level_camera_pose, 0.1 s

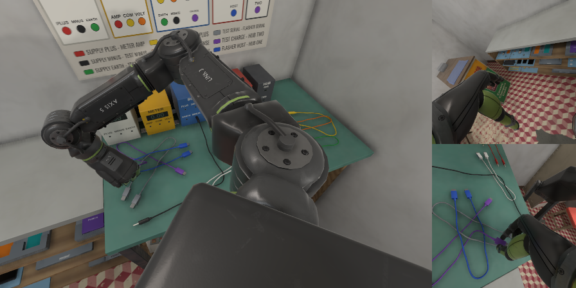R -256 511 321, -20 95 26, 89 29 -36, 4, tips 16 33 124, 16 59 126, 7 45 63, -10 43 56, -22 42 51. L -414 317 -255, 0 100 0, 92 0 -39, 96, tips 15 12 123, 21 -106 124, 4 -106 125, -13 -107 122, -28 -104 102. Base. Head -67 50. Camera 575, 0 76 65, 100 0 0
R436628330480595526589529464004t500500500i500500500m500500500r500500500l500500500 L396579186500600500592500461096t500500500i500500500m500500500r500500500l500500500 B500500500 E500500

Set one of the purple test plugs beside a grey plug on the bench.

R432628333493596528581521446000t500505499i501495499m500499503r500499502l501499502
